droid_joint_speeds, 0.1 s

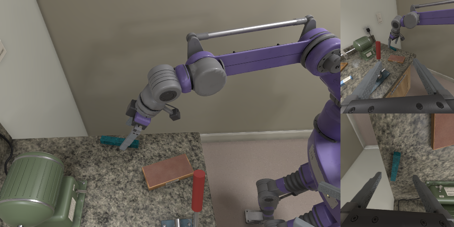R joints -17 42 84 -13 56 24, 710 5 68, 47 -2 -88, 5 100 0, 80. L joints 54 -15 94 75 95 80, 342 286 276, 67 -65 -36, -70 -71 -5, 80. Torso joints 279. Camera 580 442 666, 0 -66 -75, -100 -3 2

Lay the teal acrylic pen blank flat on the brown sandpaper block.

[0.02, 0.09, 0.04, -0.10, -0.06, 0.18, 0.00, 0.00, 0.00, 0.00, 0.00, 0.00, 0.00, 0.00, 0.000]
